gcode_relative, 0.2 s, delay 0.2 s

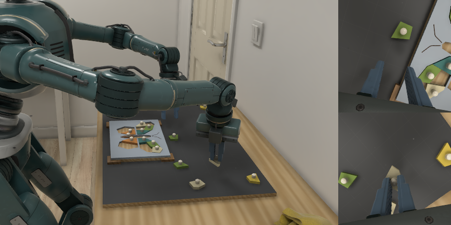R 562 -224 78, 9 19 -98, 90 -44 0, 11. L 477 89 73, 2 -20 -98, -99 -16 1, 36. Base. Camera 281 -1110 571, 15 92 -37, 99 -14 4

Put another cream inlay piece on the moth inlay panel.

T1 G91 G1 X-27.2 Y21.8 Z0.2 A-0.3 B0.0 C-17.4 S0.0
T2 G91 G1 X44.6 Y2.8 Z1.6 A0.3 B0.0 C15.6 S35.5
